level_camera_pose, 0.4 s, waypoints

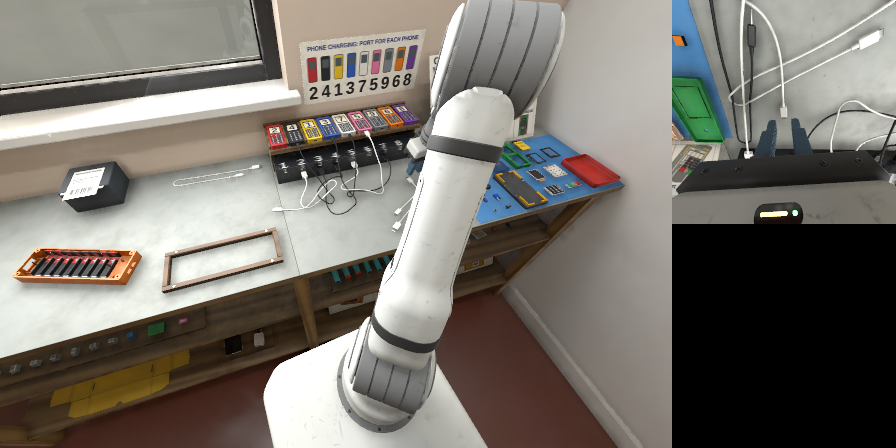R 233 520 644, -11 97 24, -90 0 -43, 21. Base. Camera 572, 0 77 64, 100 0 0
R558630411489597524410500457021 B500500500

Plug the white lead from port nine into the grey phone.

R558640411490597524408500461021
